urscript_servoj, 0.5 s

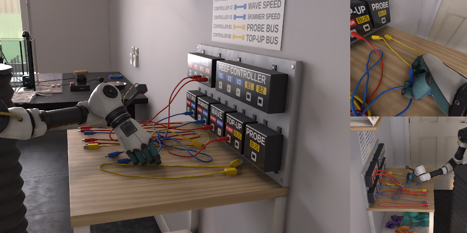R joints -9 23 99 -23 -82 127, 360 -484 0, 45 -17 -88, -35 -94 0, 14, tips 17 27 107, 18 67 108, 6 43 75, -10 40 66, -21 39 60. Torso joints 402. Base. Camera -252 -1156 373, 69 68 -26, 70 -71 1
servoj([-0.1596, 0.3935, 1.7200, -0.4081, -1.4376, 2.2249])
rq_move(219)
set_thumb([0.017, 0.027, 0.107])
set_index([0.018, 0.067, 0.108])
set_middle([0.006, 0.043, 0.075])
set_ring([-0.010, 0.040, 0.066])
set_little([-0.021, 0.039, 0.060])
set_torso([0.402])
set_base([0.000, 0.000, 0.0000])

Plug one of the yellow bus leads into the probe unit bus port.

rq_move(180)
set_thumb([0.016, 0.016, 0.107])
set_index([0.016, 0.076, 0.108])
